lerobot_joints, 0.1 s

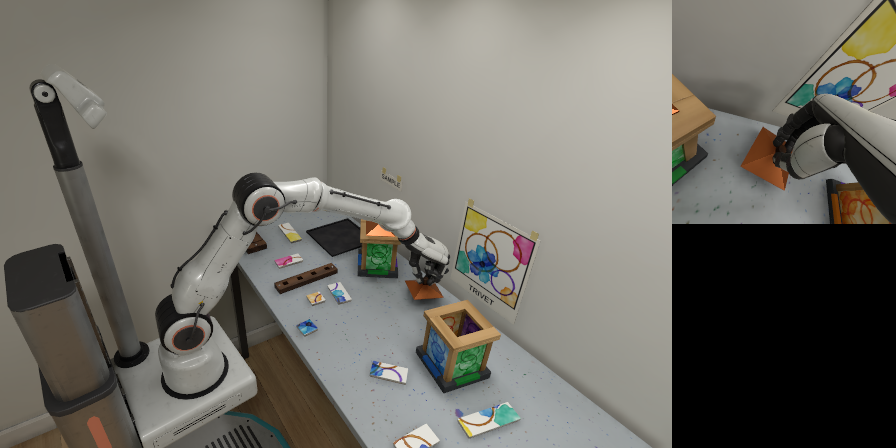R joints 9 30 85 -31 36 24, 783 -139 82, 0 0 -100, 89 -46 0, 7, tips 21 54 176, 34 83 178, 8 82 177, -14 58 84, -31 58 76. Torso joints 406. Base. Camera -94 -799 903, 53 68 -51, 80 -60 2
{"j1.pos": 9.2, "j2.pos": 30.2, "j3.pos": 84.9, "j4.pos": -30.8, "j5.pos": 35.8, "j6.pos": 24.3, "grip.pos": 5, "thumb_x.pos": 21.3, "thumb_y.pos": 53.8, "thumb_z.pos": 176.2, "index_x.pos": 33.8, "index_y.pos": 82.6, "index_z.pos": 178.0, "middle_x.pos": 8.3, "middle_y.pos": 81.5, "middle_z.pos": 177.2, "ring_x.pos": -13.8, "ring_y.pos": 58.1, "ring_z.pos": 83.8, "little_x.pos": -30.5, "little_y.pos": 58.5, "little_z.pos": 75.6, "t1.pos": 406.1, "forward.pos": 0.0, "left.pos": 0.0, "turn_left.pos": 0.0}

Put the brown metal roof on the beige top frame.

{"j1.pos": 10.3, "j2.pos": 27.2, "j3.pos": 82.3, "j4.pos": -27.0, "j5.pos": 41.1, "j6.pos": 15.4, "grip.pos": 0, "thumb_x.pos": 22.3, "thumb_y.pos": 66.6, "thumb_z.pos": 172.1, "index_x.pos": 32.4, "index_y.pos": 75.8, "index_z.pos": 175.9, "middle_x.pos": 8.6, "middle_y.pos": 76.4, "middle_z.pos": 174.9, "ring_x.pos": -13.9, "ring_y.pos": 58.9, "ring_z.pos": 81.1, "little_x.pos": -30.1, "little_y.pos": 59.1, "little_z.pos": 73.7, "t1.pos": 406.1, "forward.pos": 0.0, "left.pos": 0.0, "turn_left.pos": 0.0}
